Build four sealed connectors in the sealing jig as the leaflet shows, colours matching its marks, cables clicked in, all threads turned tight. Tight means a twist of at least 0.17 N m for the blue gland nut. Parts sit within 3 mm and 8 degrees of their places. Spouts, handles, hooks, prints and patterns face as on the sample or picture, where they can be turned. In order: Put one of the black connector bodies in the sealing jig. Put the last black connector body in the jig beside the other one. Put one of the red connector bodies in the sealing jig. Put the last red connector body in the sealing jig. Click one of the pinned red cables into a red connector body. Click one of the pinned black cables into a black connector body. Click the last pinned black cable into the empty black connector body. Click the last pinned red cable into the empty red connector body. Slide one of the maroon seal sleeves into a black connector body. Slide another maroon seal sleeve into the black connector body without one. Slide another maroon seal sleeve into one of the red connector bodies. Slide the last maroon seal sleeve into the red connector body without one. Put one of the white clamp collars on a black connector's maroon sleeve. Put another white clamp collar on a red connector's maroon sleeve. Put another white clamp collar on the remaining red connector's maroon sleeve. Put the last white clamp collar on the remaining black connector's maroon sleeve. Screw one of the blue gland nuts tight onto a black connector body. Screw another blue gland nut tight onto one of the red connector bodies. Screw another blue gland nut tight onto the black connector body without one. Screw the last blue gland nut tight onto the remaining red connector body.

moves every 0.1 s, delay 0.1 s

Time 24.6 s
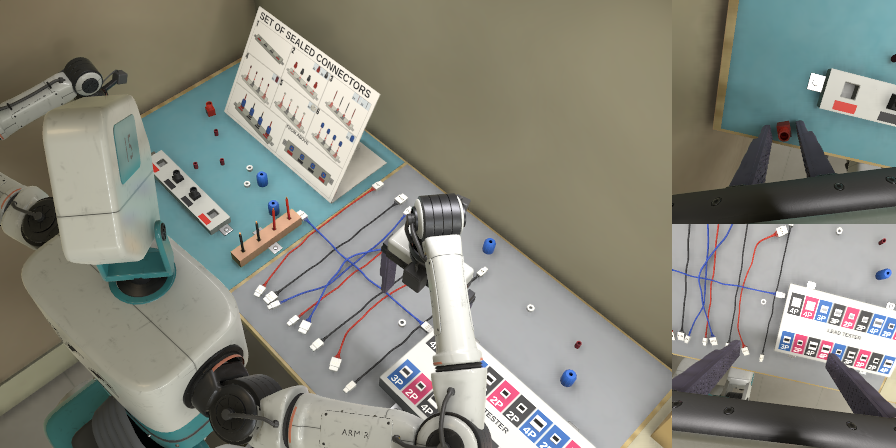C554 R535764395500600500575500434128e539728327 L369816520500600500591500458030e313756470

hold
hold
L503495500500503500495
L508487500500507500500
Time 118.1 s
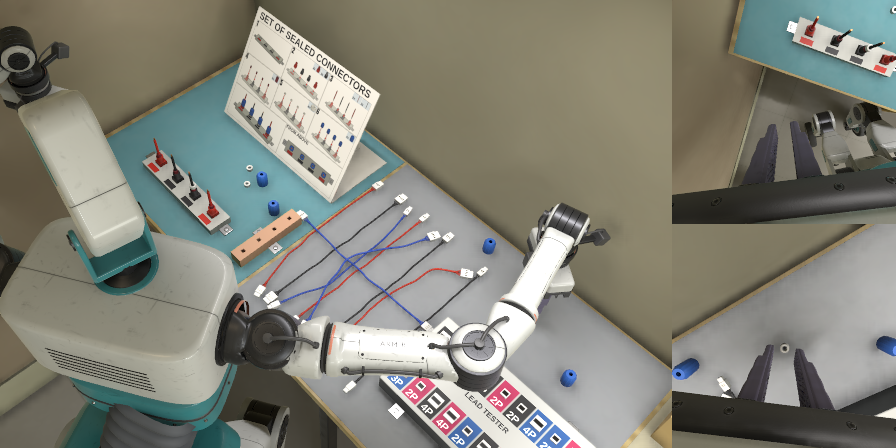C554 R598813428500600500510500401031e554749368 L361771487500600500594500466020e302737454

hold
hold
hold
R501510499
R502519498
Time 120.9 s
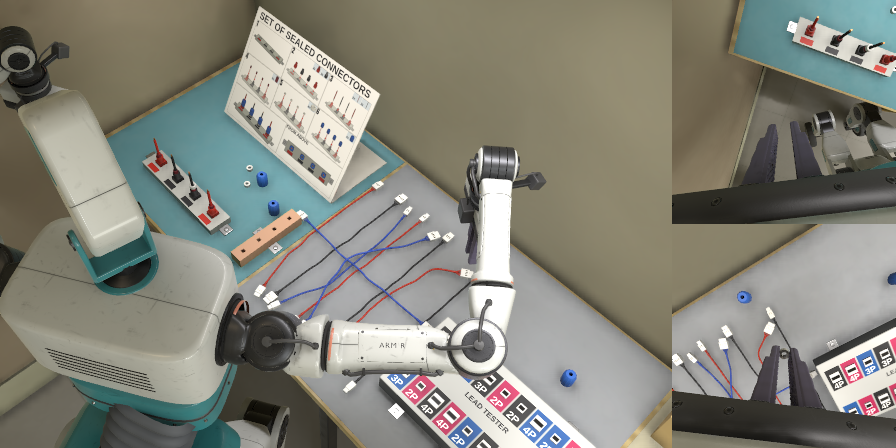C554 R560787441501600499510499401014e554744372 L361771487500600500594500466020e302737454

R449493518e499487516
R449495519e499489519
R448497519e498488523
R448498518e496485525
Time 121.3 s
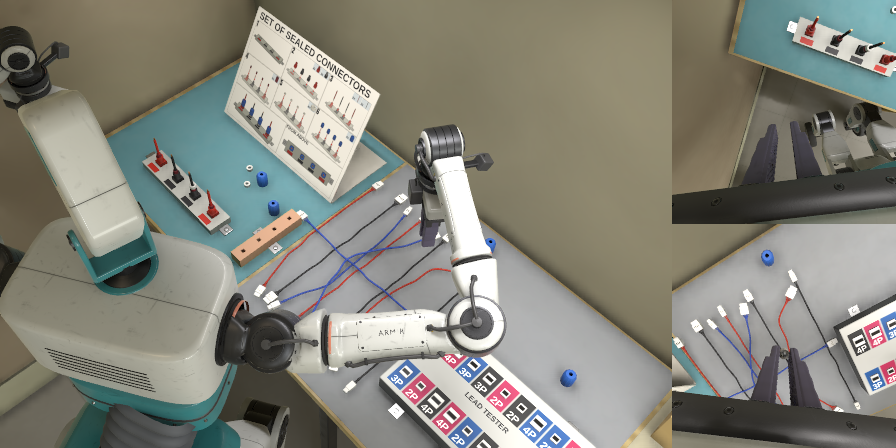C554 R538784448501600499510499401014e553738380 L361771487500600500594500466020e302737454

R448498518
R449499518
R449501518
R449501518e487484533
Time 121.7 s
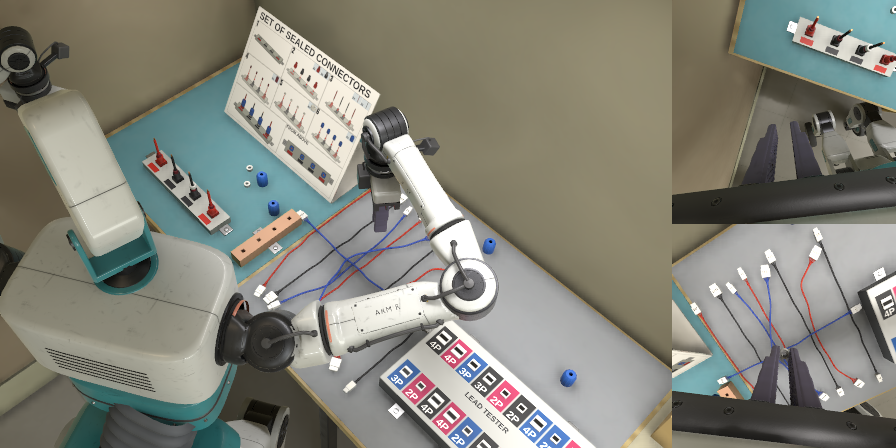C554 R512783457501600499510499401014e549731394 L361771487500600500594500466020e302737454

R449501518e484483533
R449501518e481484535
R449502518
R450503518
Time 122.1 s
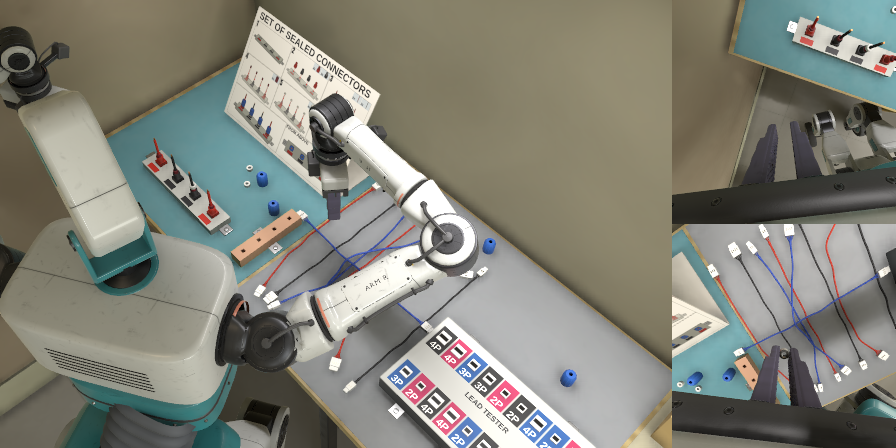C554 R492784463501600499510499401014e540724410 L361771487500600500594500466020e302737454

R450504517
R449504518e470490534
R449505518e466491533
R450505518e464494531
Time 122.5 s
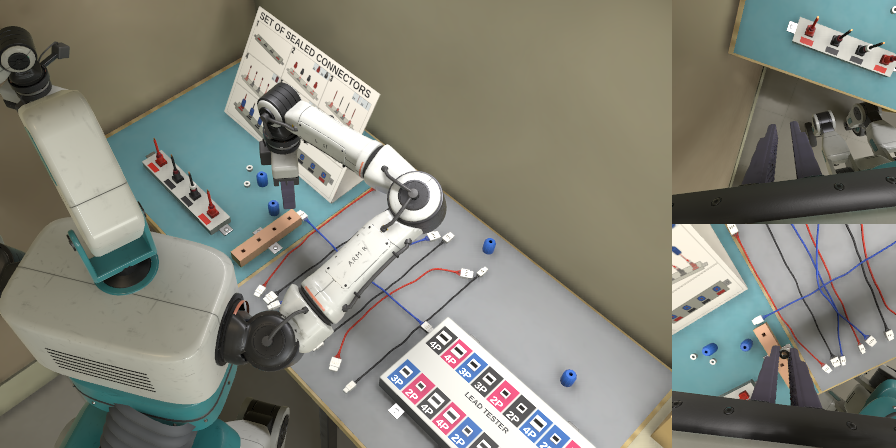C554 R467786472501600499510499401014e525720426 L361771487500600500594500466020e302737454

R450505517
R450505517
R449506518
R451507517
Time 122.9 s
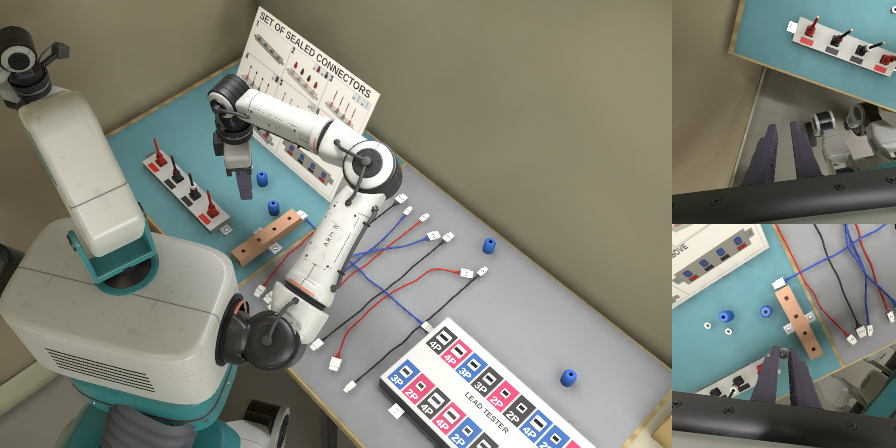C554 R447788478501600499510499401014e507720439 L361771487500600500594500466020e302737454

R459506514
R469505511
R484502507
hold
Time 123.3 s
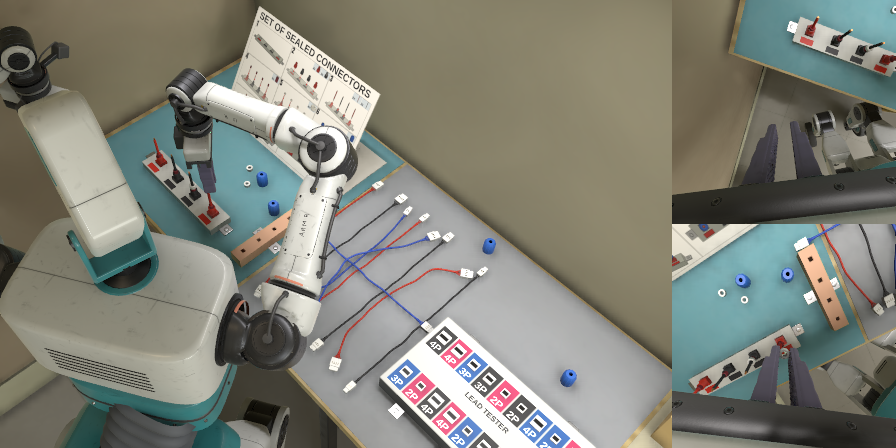C554 R430790483501600499510499401014e494722444 L361771487500600500594500466020e302737454

R500500500
hold
hold
R501500500
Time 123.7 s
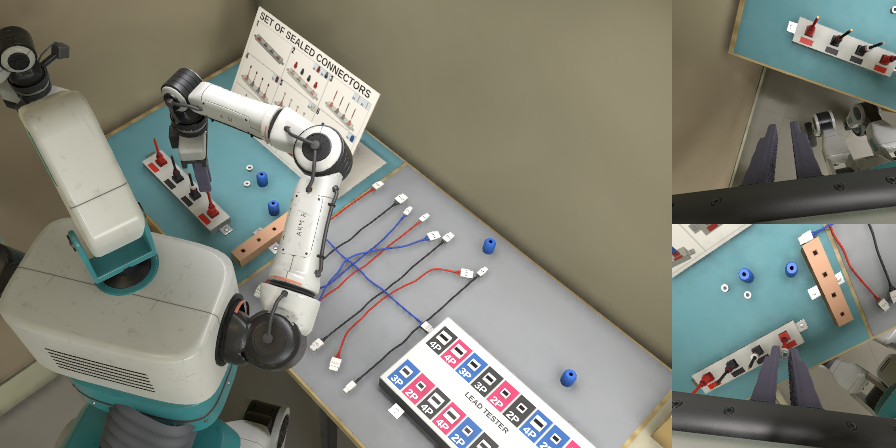C554 R430790484500600499510499401014e494722444 L361771487500600500594500466020e302737454

hold
R502500499
hold
hold
hold
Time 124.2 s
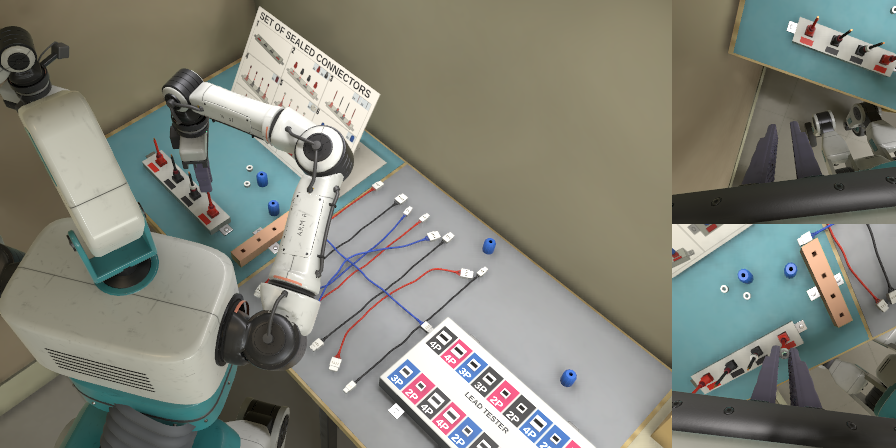C554 R431790483500600499510499401014e494722444 L361771487500600500594500466020e302737454

R499507500
R499513500
R499516500e500503502
R500516500
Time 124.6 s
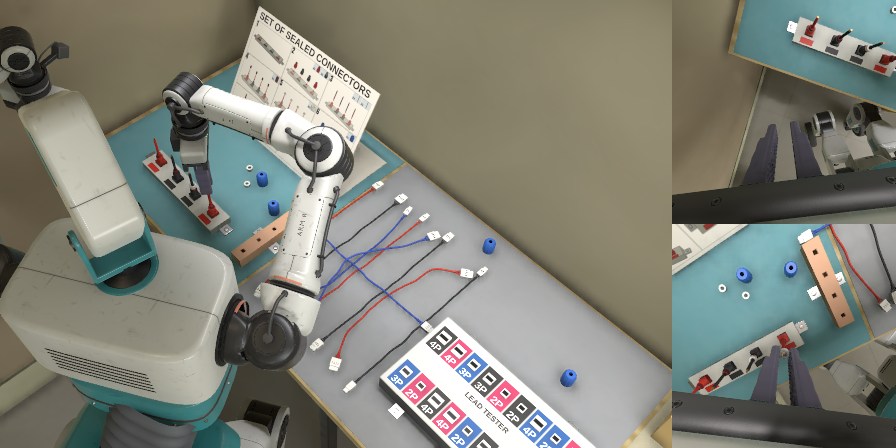C554 R430794483500600499510499401014e494723445 L361771487500600500594500466020e302737454

R500520500
R500524500
R500522500
R500516500
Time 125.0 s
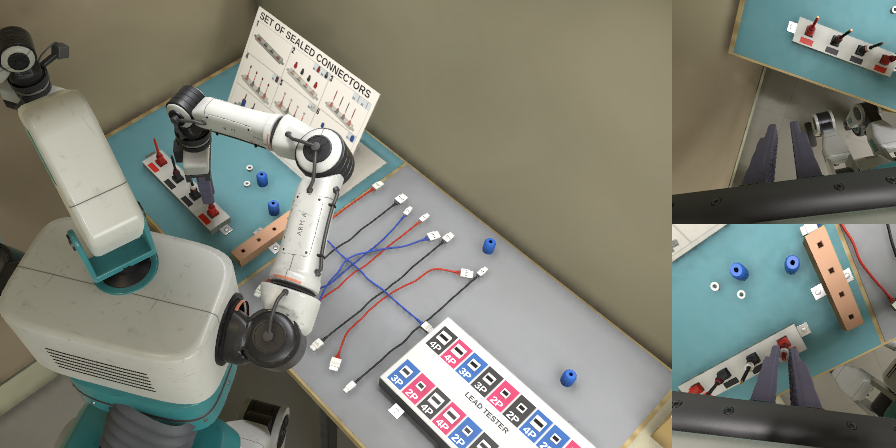C554 R431803483500600499510499401014e495727447 L361771487500600500594500466020e302737454

R500509500
hold
hold
R500500500
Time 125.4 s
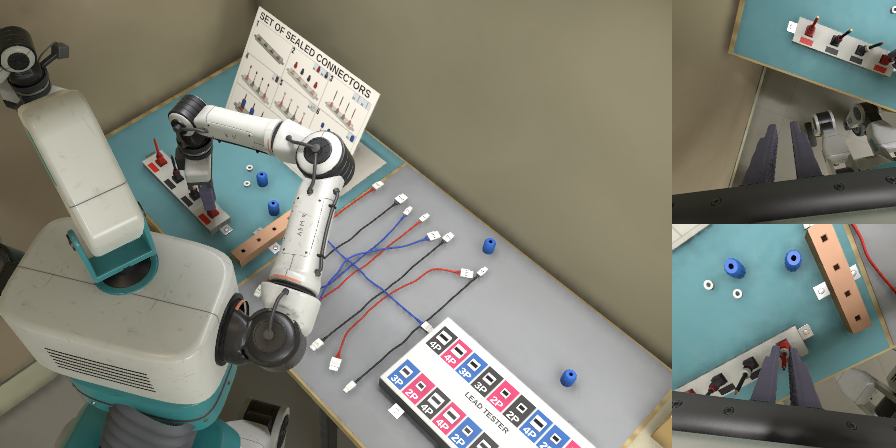C554 R430806483500600499510499401014e495728447 L361771487500600500594500466020e302737454

hold
hold
hold
R500500500500500500510 L500500500500500500511
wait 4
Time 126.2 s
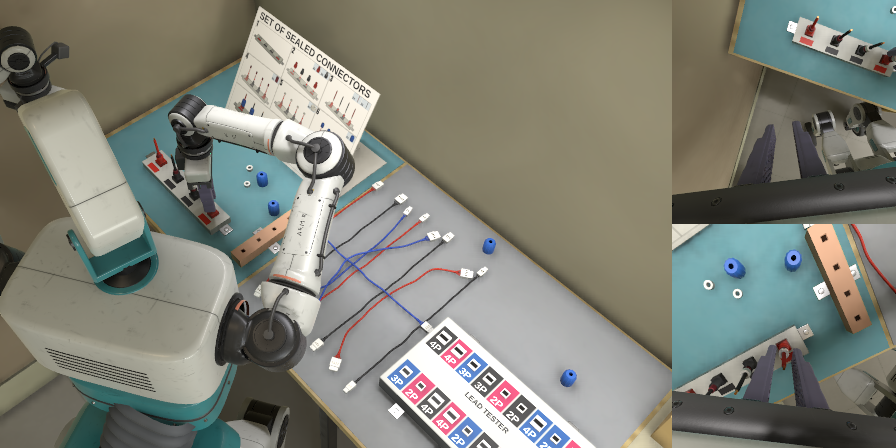C554 R430806483500600499510499401024e495728447 L361771487500600500594500466031e302737454

hold
R500499500
R500488500
R501474501
R504467499
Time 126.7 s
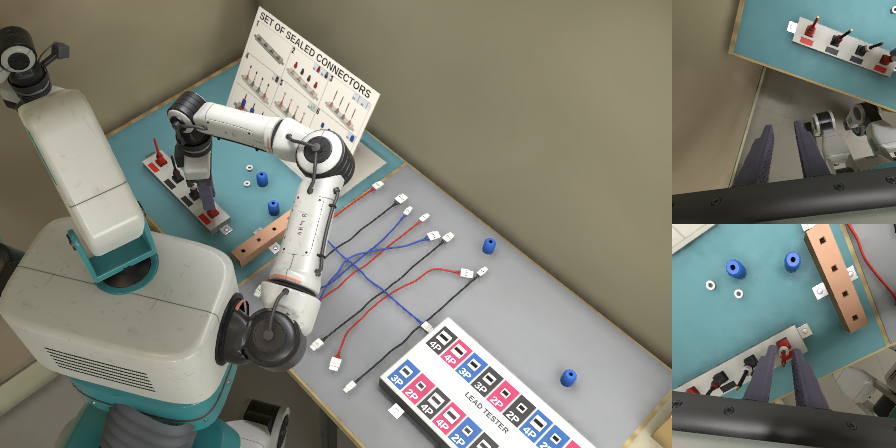C554 R431801484500600500510500401024e495725446 L361771487500600500594500466031e302737454

R508468496 L501500500
R522474491 L511501504e506492504
R537481486500500500500 L525503509e514485510
R546486483 L537506513e523482516
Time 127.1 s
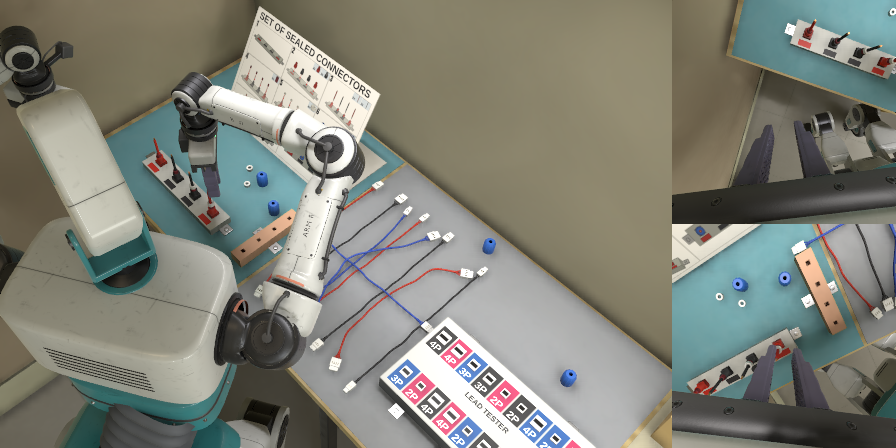C554 R440789480500600500510500401024e504720440 L366771489500600500594500466031e305733457

R548488481 L543510515e529486521
R549489481 L545513516e533491523
R549489481 L545516516
R549490480 L544518517
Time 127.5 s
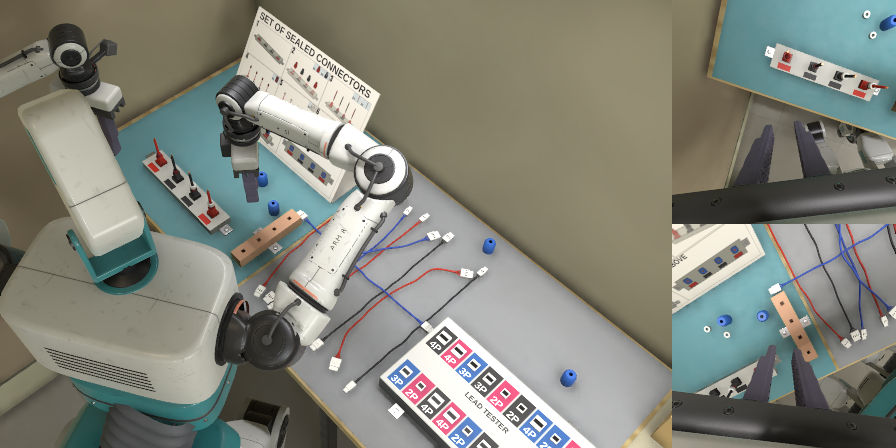C554 R462784472500600500510500401024e523719428 L385777496499600500594501466031e319729467

R549490480e533502465 L544520516
R549491481e530503464 L544521516
R549491481 L543521516
R549491481 L543522516
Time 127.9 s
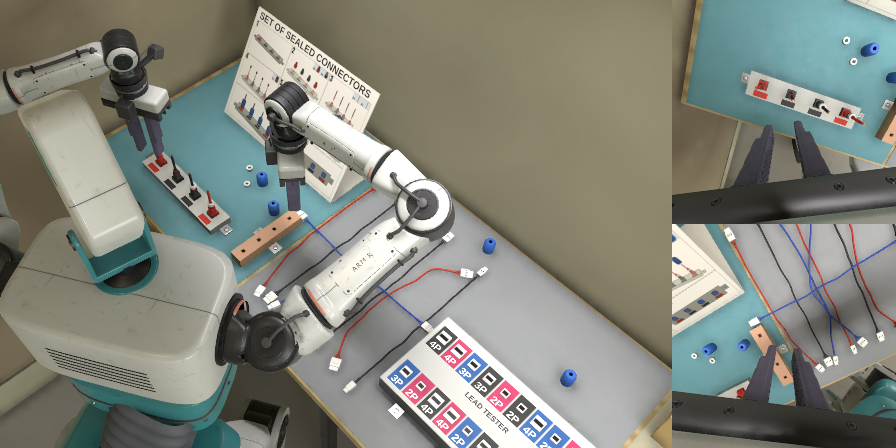C554 R486779462499600500510500401024e538722412 L407787504499600500594501466031e336730475

R549491481 L543523515
R549491481 L542523515
R549492481e516511464 L541524515e541509507
R544493483 L541525516
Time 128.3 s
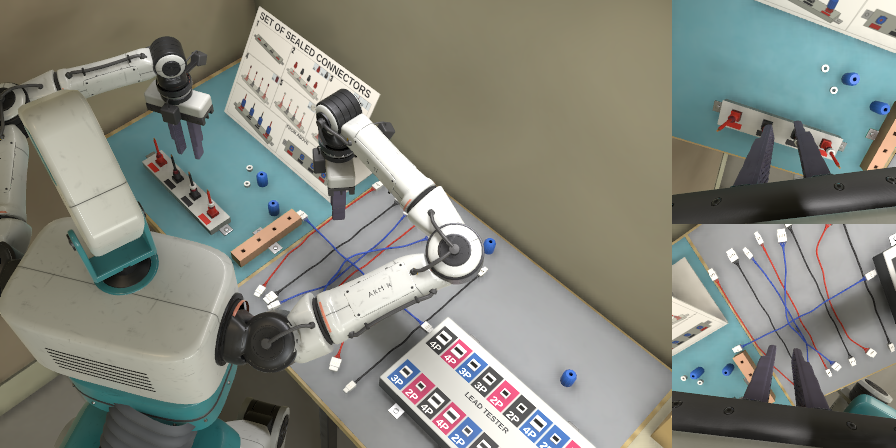C554 R505776455499600500510500401024e547728396 L423796510499600500594501466031e355734480

R536494486 L541525516
R522497492 L540527515
R508499497 L539527515
L533525513
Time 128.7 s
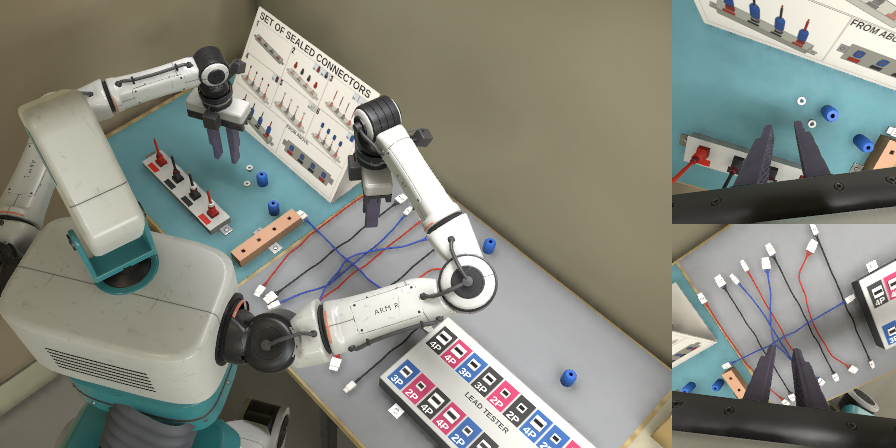C554 R516774451499600500510500401024e550731389 L441808517499600499594500466031e376742480

L524520509
L513512505
hold
hold
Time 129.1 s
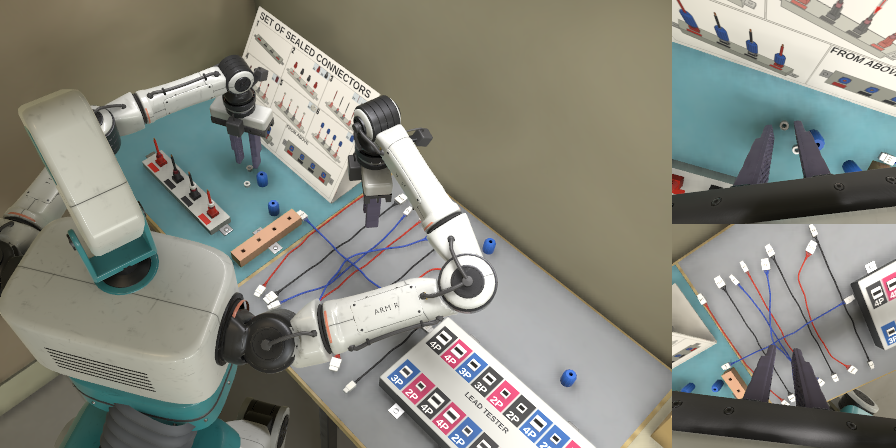C554 R516774452500600500510500401024e550731389 L447813519500600500594500466031e385746477

hold
hold
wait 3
R499499500
hold
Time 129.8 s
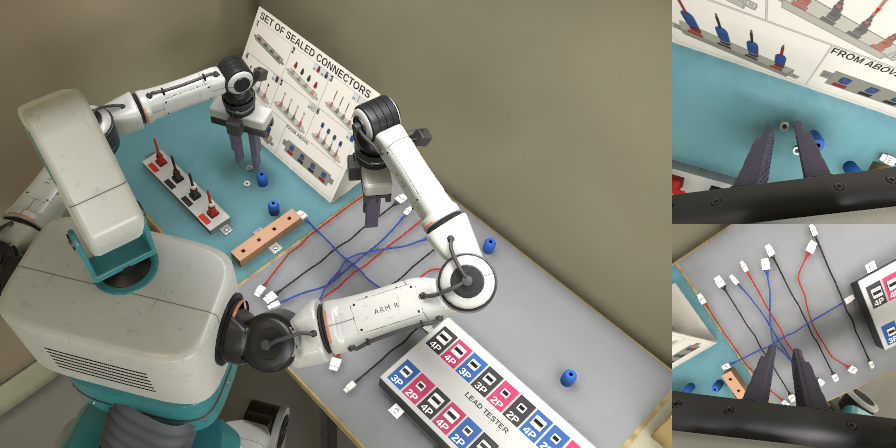C554 R515774452500600500510500401024e550731389 L447813519500600500594500466031e385746478

R500500500
hold
L500504500
L501515499
L501519499
